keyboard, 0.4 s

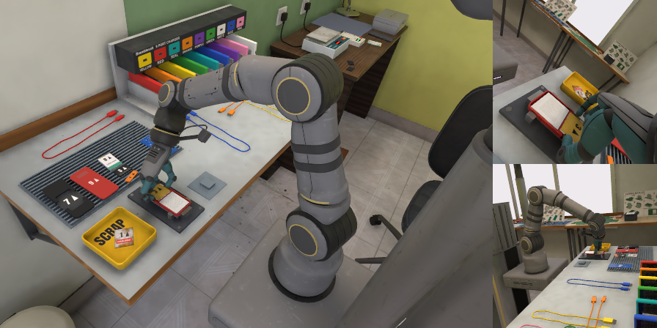R -133 561 495, 12 99 -8, -56 0 -83, 24, tips 14 14 91, 14 65 92, 5 37 53. Base. Camera 586, 7 67 74, 99 -11 0

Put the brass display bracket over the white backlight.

> f1 x3 thumb 0 -7 2 index -1 7 2
